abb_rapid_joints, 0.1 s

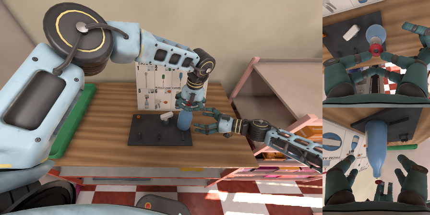R joints 61 60 -92 97 -17 28 -13, 504 -103 131, 30 89 -35, -95 32 0, 92, tips 19 -54 131, 19 54 131, -19 54 131, -19 -54 131. L joints 117 -3 -128 73 -49 66 -35, 495 -30 202, 0 0 -100, -3 -100 0, 14, tips 19 15 109, 19 -16 109, -19 -6 109, -19 6 109. Torso joints 751. Head 12 50. Camera 130 14 627, 63 13 -77, 21 -98 0
T_ROB_R: MoveAbsJ [61.5,59.8,-91.8,96.9,-16.8,28.2,-13.5], vmax, fine, tool0;
T_ROB_R: g_MoveTo 92.0;
T_ROB_R: Set_thumb [18.6,-54.1,131.4];
T_ROB_R: Set_index [18.6,54.1,131.3];
T_ROB_R: Set_middle [-18.6,53.6,131.4];
T_ROB_R: Set_ring [-18.6,-53.7,131.4];
T_ROB_L: MoveAbsJ [117.3,-2.8,-127.6,72.9,-48.8,66.3,-34.7], vmax, fine, tool0;
T_ROB_L: g_MoveTo 14.1;
T_ROB_L: Set_thumb [18.6,14.8,109.3];
T_ROB_L: Set_index [18.6,-15.5,109.1];
T_ROB_L: Set_middle [-18.6,-6.2,109.1];
T_ROB_L: Set_ring [-18.6,6.1,108.8];
Set_torso [750.9];
Set_head [11.9,49.9];

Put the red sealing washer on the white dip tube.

T_ROB_R: g_MoveTo 92.4;
T_ROB_R: Set_thumb [18.6,-54.0,131.2];
T_ROB_R: Set_index [18.6,54.4,131.2];
T_ROB_R: Set_middle [-18.6,54.2,131.1];
T_ROB_R: Set_ring [-18.6,-54.3,131.1];
T_ROB_L: MoveAbsJ [116.2,-3.0,-127.9,71.6,-49.1,66.2,-35.4], vmax, fine, tool0;
T_ROB_L: g_MoveTo 0.1;
T_ROB_L: Set_thumb [18.6,12.1,107.9];
T_ROB_L: Set_index [18.6,-11.1,106.6];
T_ROB_L: Set_middle [-18.6,-3.7,107.4];
T_ROB_L: Set_ring [-18.6,3.6,107.1];
